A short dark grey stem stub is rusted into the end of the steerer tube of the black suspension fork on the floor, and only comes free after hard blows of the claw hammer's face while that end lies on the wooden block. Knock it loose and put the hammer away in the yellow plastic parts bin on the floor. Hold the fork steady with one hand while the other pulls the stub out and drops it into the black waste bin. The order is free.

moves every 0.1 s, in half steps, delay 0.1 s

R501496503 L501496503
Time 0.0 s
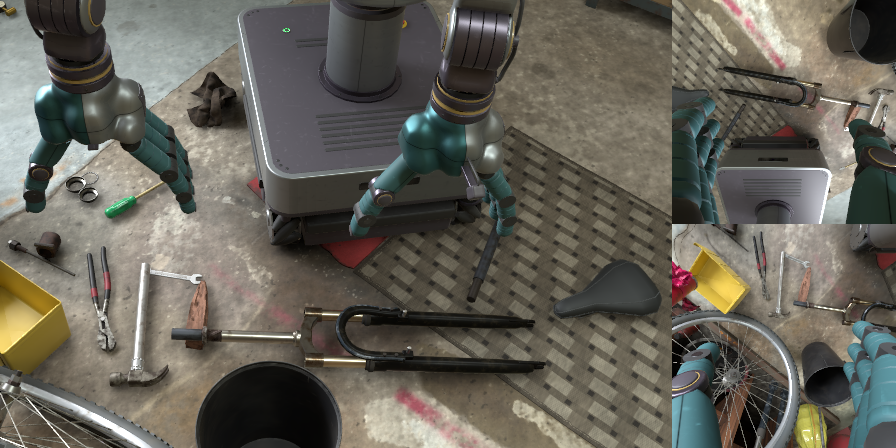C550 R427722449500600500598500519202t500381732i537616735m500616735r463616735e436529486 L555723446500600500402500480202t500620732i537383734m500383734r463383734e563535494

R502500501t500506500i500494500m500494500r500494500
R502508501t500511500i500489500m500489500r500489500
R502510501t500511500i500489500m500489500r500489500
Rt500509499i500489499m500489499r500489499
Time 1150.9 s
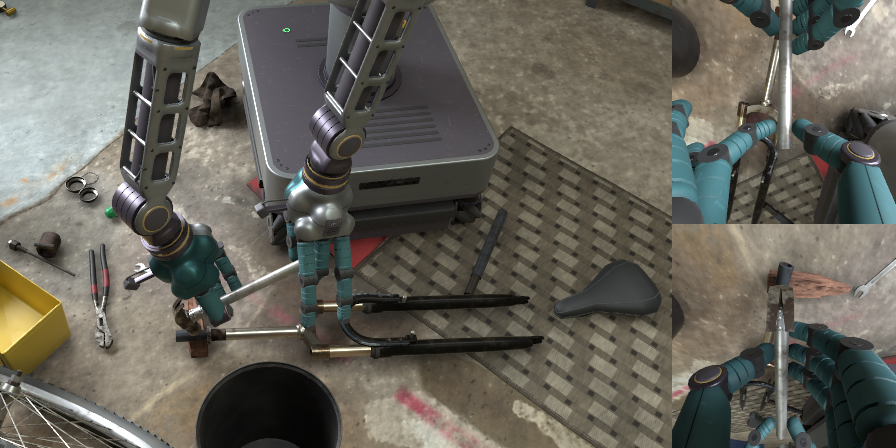C550 R465812460531594512463500593015t500473731i537517734m500516734r463515735e461632497 L504798476486599494464500593024t500527731i537356722m500475733r463356722e547607506

Lm500503501
Lt500496501m500504501
Lt500501500m500499500
L500496500t500494498i500503503m500510496r500502501
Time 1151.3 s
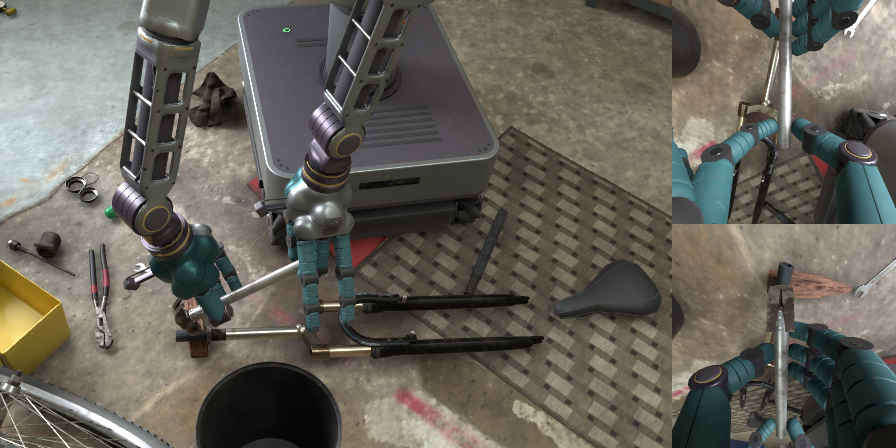C550 R465812460531594512463500593015t500473731i537517734m500516734r463515735e461632497 L504797476486599494464500593020t500526732i537337707m500477735r463336707e547606506

Lt500487495i500510508m500520491r500507506
Lt500481492m500528487r500510508
Li500510508m500526489r500510508
Lt500482493i500510507m500527489r500510508
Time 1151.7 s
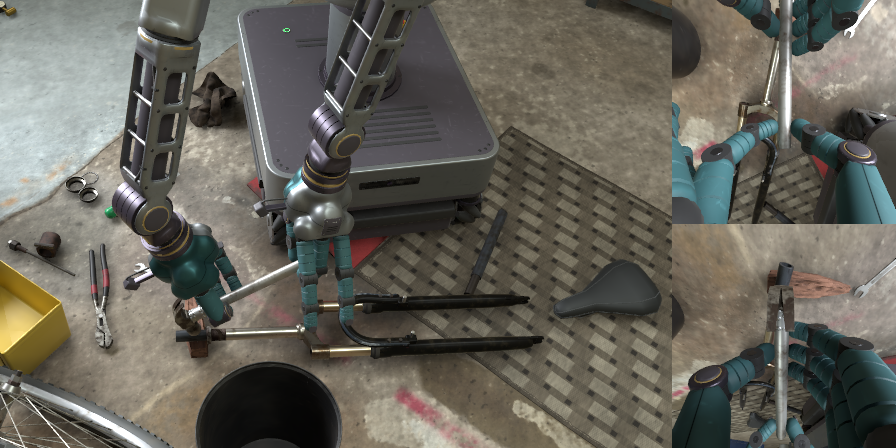C550 R465812460531594512463500593015t500473731i537517734m500516734r463515735e461632497 L504797476486599494464500593016t500524731i537345714m500479733r463344713e547606505

Li500510507r500510507
Li500511507r500511507
Li500511507r500511507
Lt500487495i500507504m500521492r500506504
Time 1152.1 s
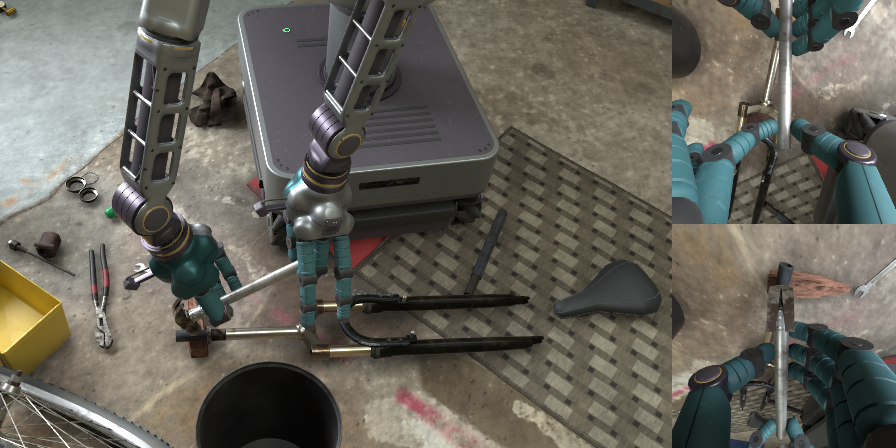C550 R465812460531594512463500593015t500473731i537517734m500516734r463515735e461632497 L504797476486599494464500593016t500524731i537357723m500479734r463357722e547606505

Lt500495499i500498499m500507498r500498499
Lt500501500i500493495m500499500r500493496
Lt500501500m500499500
Lt500502499m500498499
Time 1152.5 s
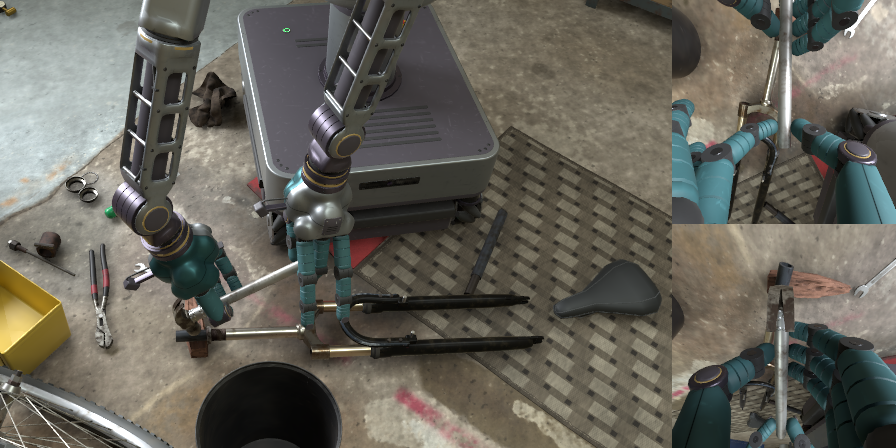C550 R465812460531594512463500593015t500473731i537517734m500516734r463515735e461632497 L504797476486599494464500593019t500525732i537357722m500478734r463355722e547606505

Lt500502499i500498499m500498499
Lt500503500m500498500
Lt500502500
Li500497498m500498500r500497498
L501498503i500490493m500498500r500490492
L501500503t500499501i500482486m500501501r500483486
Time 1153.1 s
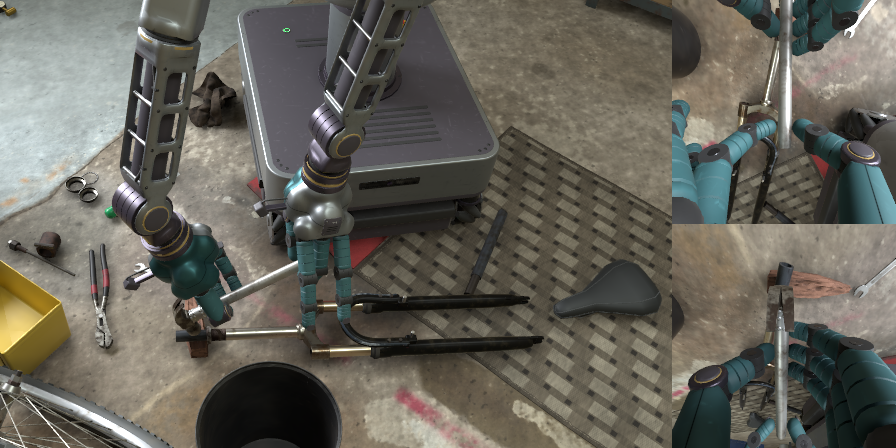C550 R465812460531594512463500593015t500473731i537517734m500516734r463515735e461632497 L504797476486599494464500593025t500528731i537353720m500475734r463352720e547606505

Lt500497501m500503501
Lt500496501
Lt500495500m500505500
Lt500494500m500505500
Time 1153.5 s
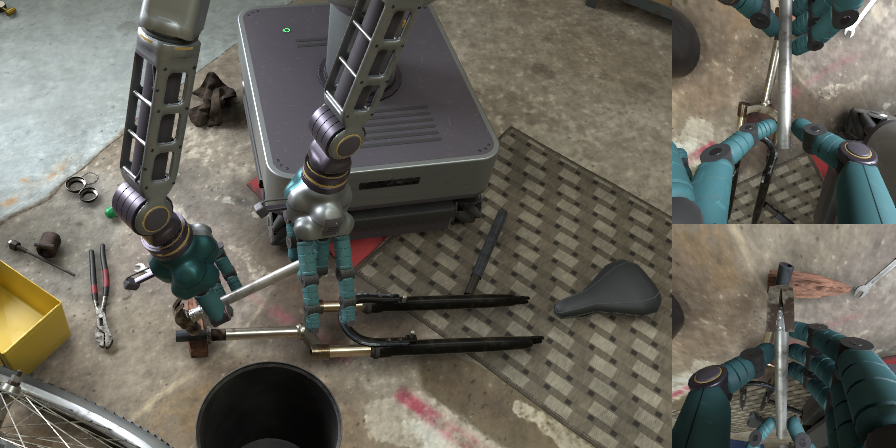C550 R465812460531594512463500593015t500473731i537517734m500516734r463515735e461632497 L504797476486599494464500593020t500526732i537336707m500477735r463336707e547607506

Lt500496499i500500501m500505498r500501500
Lt500490496i500507506m500516493r500507506
Lt500484493i500510508m500526488r500510508
Lt500482492i500510508m500529487r500510508
L502496501t500481492i500510508m500529487r500510508
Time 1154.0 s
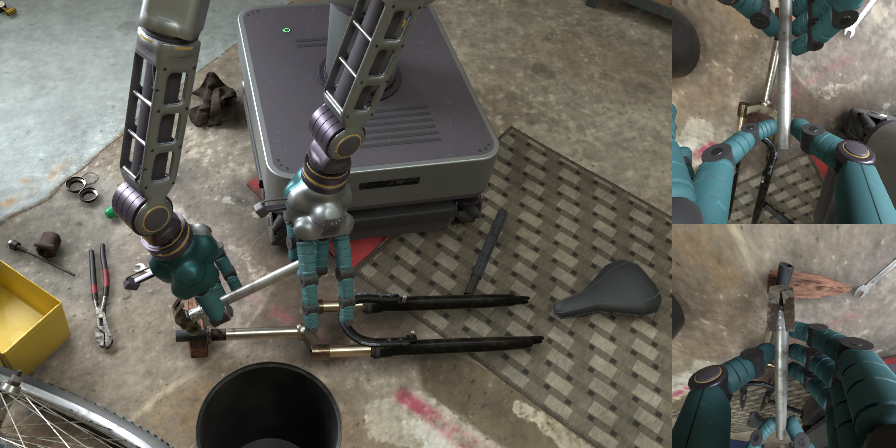C550 R465812460531594512463500593015t500473731i537517734m500516734r463515735e461632497 L504797476486599494464500593016t500523732i537343713m500479734r463343713e548607506

Li500510507r500510507
Li500511507r500511507
Ri500487495m500493498 Li500511507r500511507
Li500511507r500511507
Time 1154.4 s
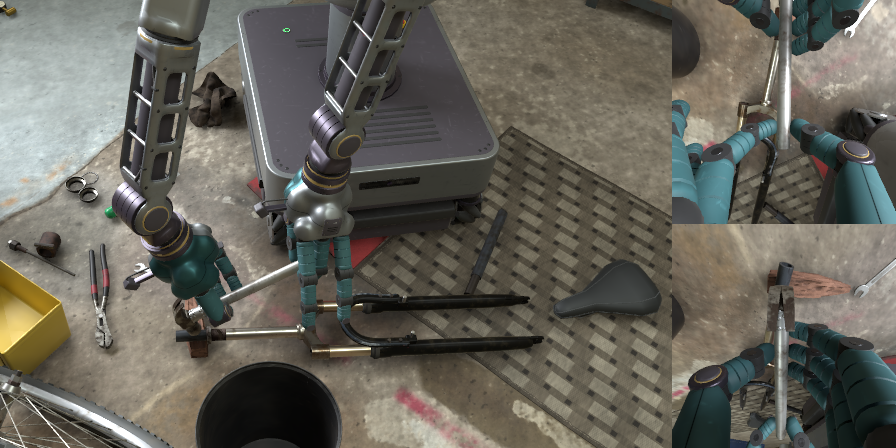C550 R465812459531594512463500593015t500473731i537517734m500516734r463515734e461632497 L504797476486599494464500593016t500523731i537356721m500479734r463356721e548607506

R500490500499500502500 L502496501499500502500i500511506r500511506
R498486499498500506500 L502496501498500506500i500511506r500511506
R496474498495500511500 L504496502495500513500i500510505r500510505
R495458496492498520500 L505498504492500520500i500509504r500508504
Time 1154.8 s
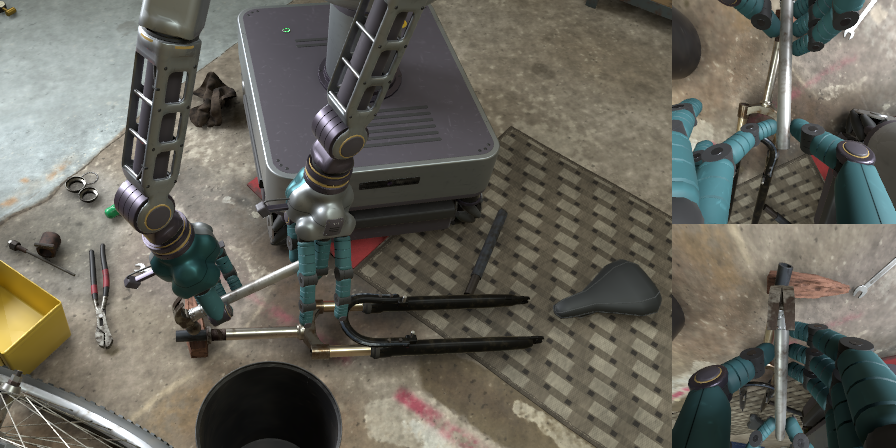C550 R465812460529595511464500593016t500473731i537517734m500516734r463515734e462630496 L504797476483598493464500593016t500523731i537369729m500479734r463369729e548607505

R498442495489498528500 L508498506489500526500
R499430497489498532500 L510498506489500532500e578526489
R500428500491500533500 L508498506488500534500e605540491
R504430500491500533500 L509500504487500536500
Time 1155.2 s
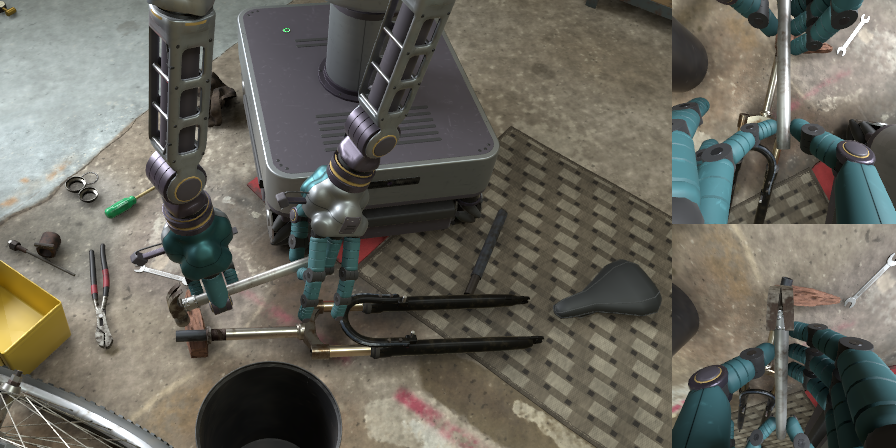C550 R463802459510599502463502593016t500473731i537517734m500516735r463515735e466610483 L504798476465593486464500593016t500523731i537376732m500479734r463375732e555608503

R506440502492500529500 L508502506489500532500
R507448503494500526500 L507500505490498529500
R503462503497500518500 L504498506494498519500
R502478501
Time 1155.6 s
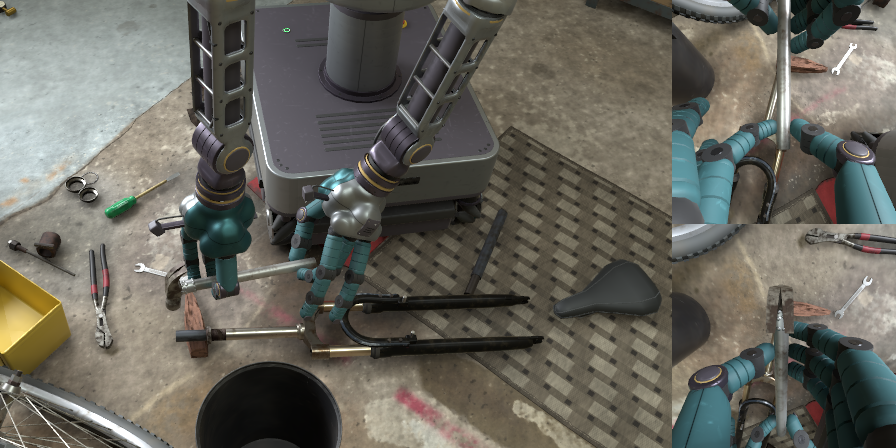C550 R464792459490599495464501593016t500472731i537516734m500516735r463516735e476595476 L505798476447583480464500593015t500523731i537376732m500479734r463375732e575617504

L501498503498500504500
hold
hold
R498494499t500513496i500490496m500494498r500490497 L502496501
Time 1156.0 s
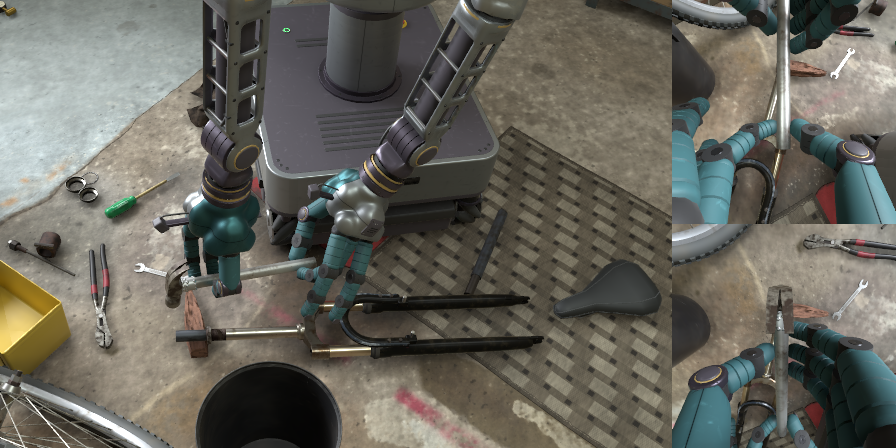C550 R464791459488599496464500593016t500473731i537516734m500516735r463516735e482594475 L505798476445581479464500593015t500523731i537376732m500479734r463375732e579619505

Rt500505498i500496498m500498499r500496498
Rt500499500i500501500m500501500r500501500
R498490499i500501500r500502500
Rt500499500i500501500m500502500r500502500
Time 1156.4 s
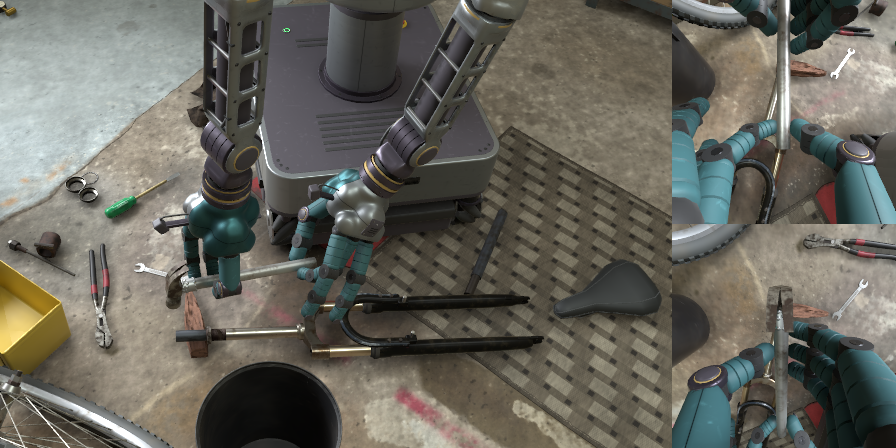C550 R464791459488599496464499593019t500470732i537518734m500518735r463517735e483595475 L505798476445581479464500593016t500523731i537376732m500479734r463375732e580619505

Rt500498500i500503500m500503500r500502500
Rt500492500i500512500m500513500r500513499
Rt500493500i500512500r500513499 Lt500484494m500527489r500502501
Rt500496500 Lt500489496i500502501m500519493r500503501
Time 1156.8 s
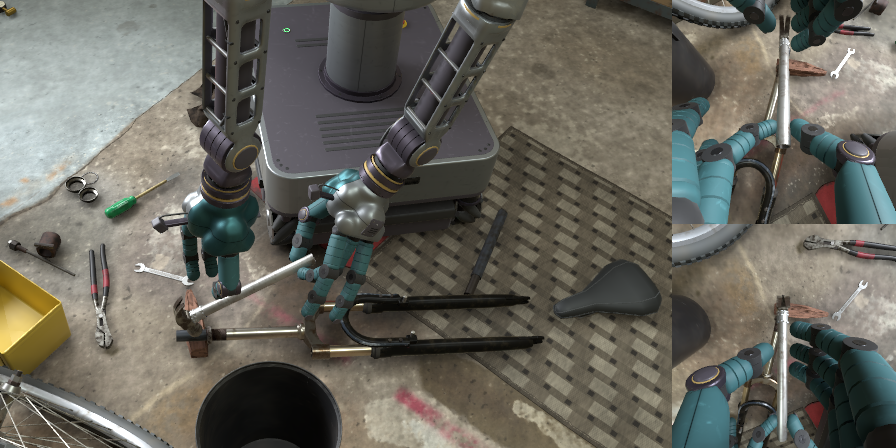C550 R463791459488599496464500593029t500467732i537524734m500524735r463524735e482594475 L505798476445581479464500593015t500522731i537376732m500479734r463375732e580620505

Rt500501500 Lt500493497m500513495r500503501
Lr500501500
Ri500501500 Li500500501
Li500499500r500499500
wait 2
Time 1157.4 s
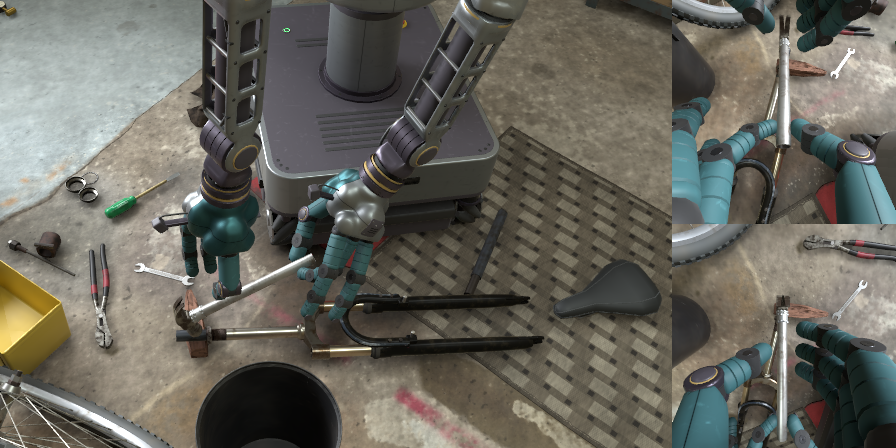C550 R463791459488599496464500593036t500466732i537531734m500531735r463531734e482594475 L505798476445581479464500593016t500524732i537377733m500479734r463377733e579619505

hold
hold
R501498503
hold
hold
R500496500
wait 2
R498506499502500494500
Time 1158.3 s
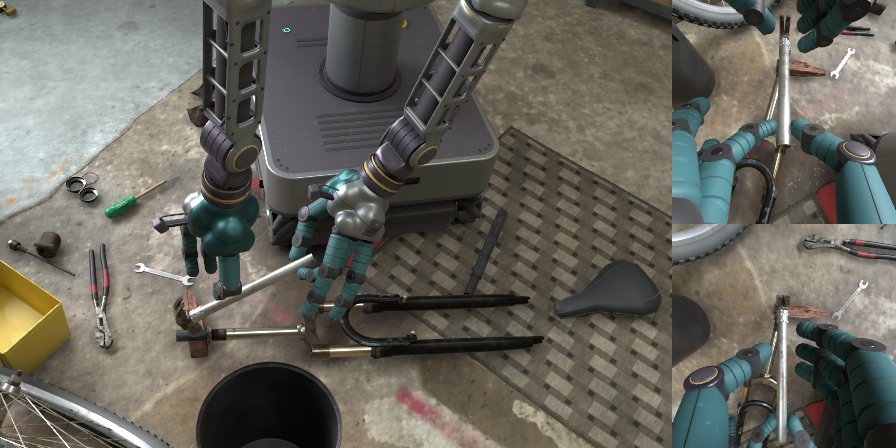C550 R464791459488599496464500593036t500466732i537531734m500531735r463531734e482594475 L505798476445581479464500593016t500524732i537377733m500479734r463377733e580619505

R497516497505500489500
R493534495508500480500
R494544498510500471500
R493550501511500468500
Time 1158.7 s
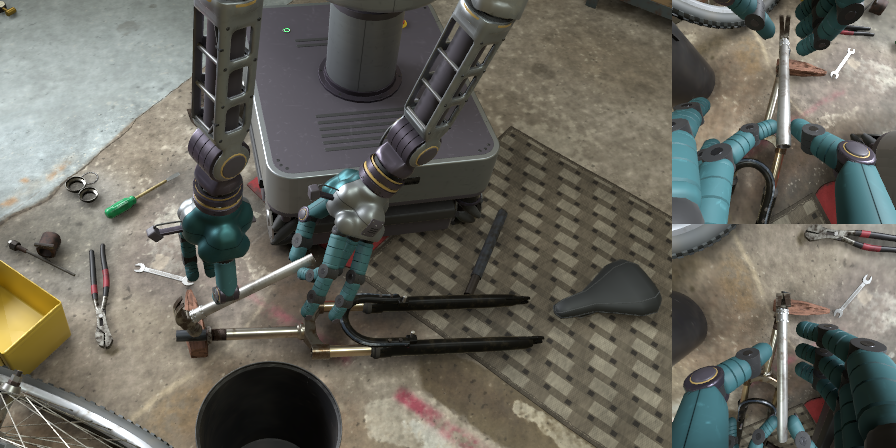C550 R463795458495600499464499593036t500466732i537531734m500531735r463531734e479599477 L505798476445581479464500593016t500524732i537377733m500479734r463377733e579619505

R496550500509500467500
R502546501508500469500
R501542503505500472500
R501536503503502477500
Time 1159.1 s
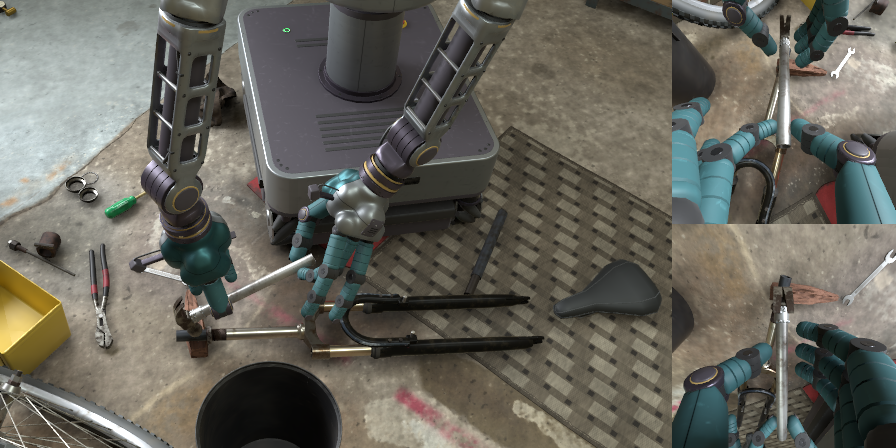C550 R464806458517598509463498593036t500466732i537531734m500531735r463531734e469616485 L505798476445581479464500593016t500524732i537377733m500479734r463377733e579619505

R501528503501502483500
R504516502500502489500
R504506502498500495500
R502500501
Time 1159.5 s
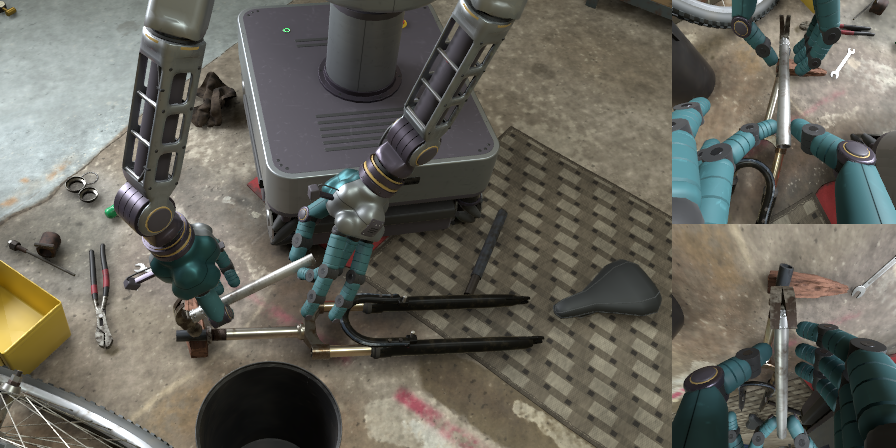C550 R465811459530594514463498593036t500466732i537531734m500531735r463531734e463632497 L505798476445581479464500593016t500524732i537377733m500479734r463377733e579619505

hold
hold
Rt500502500i500498500m500497500r500498500
Rt500505500i500495500m500495500r500495500
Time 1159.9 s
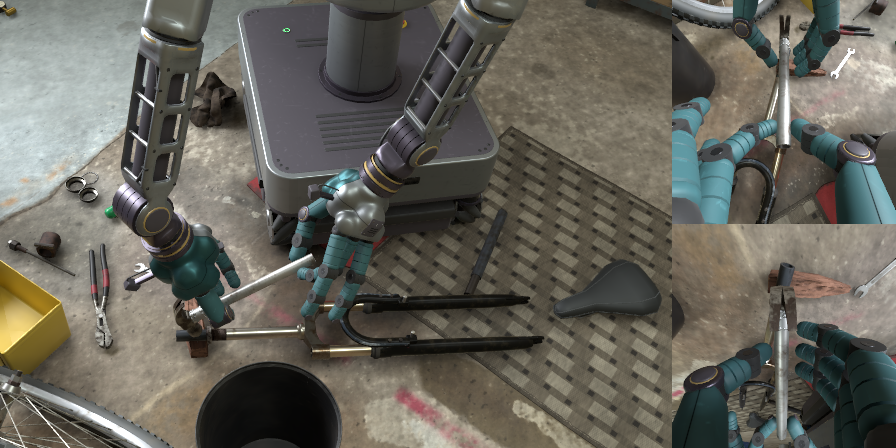C550 R465812459531594512463500593036t500466732i537531734m500531735r463531734e462632497 L505798476445581479464500593016t500524732i537377733m500479734r463377733e580619505

Rm500495500
Rt500504500i500495500m500495500r500495500
R499496502t500504500i500495500m500495500r500495500
Rt500504500m500495500r500495500
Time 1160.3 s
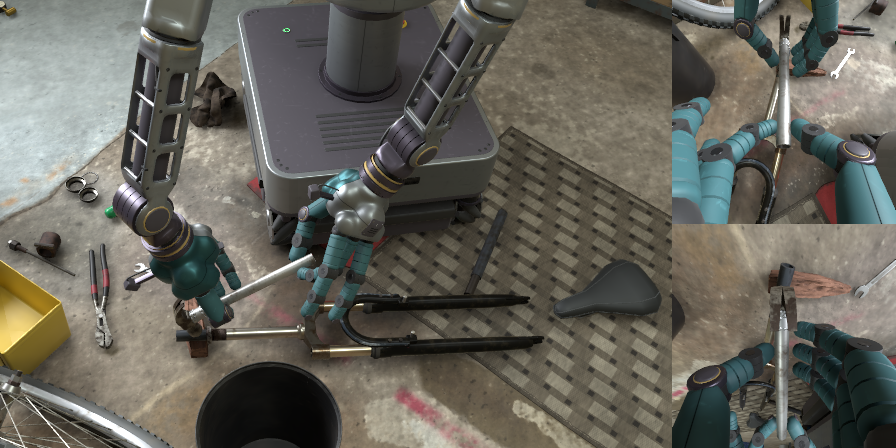C550 R465812459531594512463500593027t500471732i537526734m500526735r463526734e462632497 L505798476445581479464500593016t500524732i537377733m500479734r463377733e580619505

Rt500499500i500495500m500494500r500495500
Rt500499500i500495500m500494500r500495500
Ri500495500m500494500r500495500
Ri500495500m500494500r500495500
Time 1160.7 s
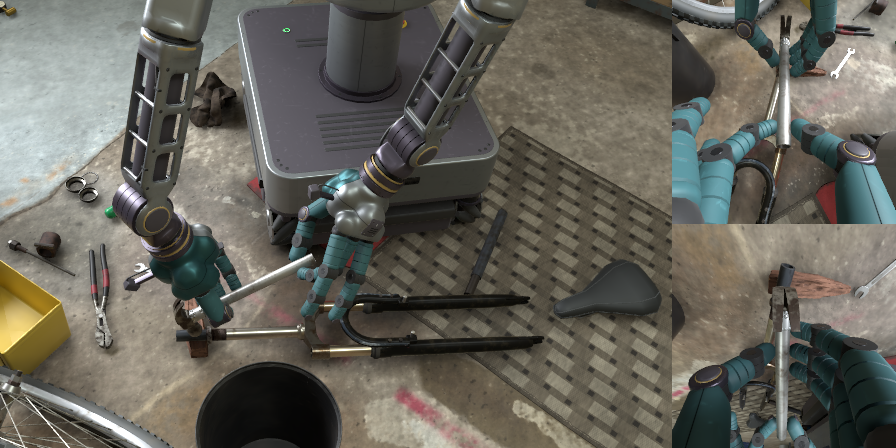C550 R465812459531594512463500593020t500471732i537521734m500519735r463521734e462632497 L505798476445581479464500593016t500524732i537377733m500479734r463377733e580619505

Ri500495500m500499500r500495500
Ri500501500m500500499r500495500
Ri500499500m500497499r500499500
Rt500508497i500496498m500493498r500497498 Lt500489496i500499499m500516494r500499499
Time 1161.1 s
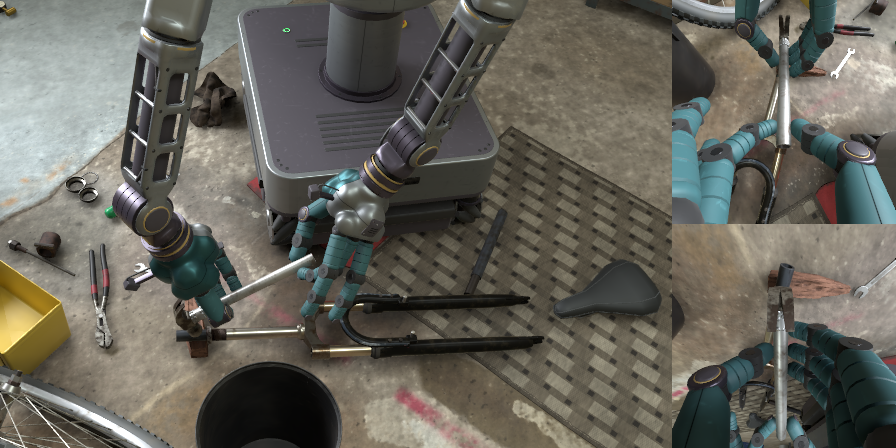C550 R465812459531594512463500593019t500470732i537518735m500517735r463516735e462632497 L505798476445581479464500593016t500524731i537377733m500479734r463377733e580620505

Rt500515495i500492497m500490497r500494497 Lt500491497i500501500m500514495r500500499
Rt500520492i500490496m500488496r500491496 Lt500490496i500500499m500516494
Rt500519493 Lt500491497i500501500m500514495r500501500
Ri500490496r500491496 Lm500513495r500500501
Li500499500r500499500
